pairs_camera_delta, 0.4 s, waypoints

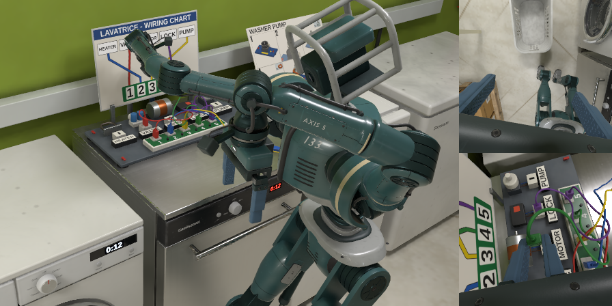R -215 -250 2067, 40 52 76, 63 45 -63, 19. L 22 78 1081, -8 85 53, -39 -51 77, 110. Base. Camera 1081, 8 -85 -53

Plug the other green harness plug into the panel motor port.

R: position x=-1 y=+63 z=+32 rotation rx=-0.1 ry=-0.1 rz=+0.1 grip=-19 | L: position x=+0 y=+0 z=+0 | base forward=+0 left=+0 turn_left=+0.0
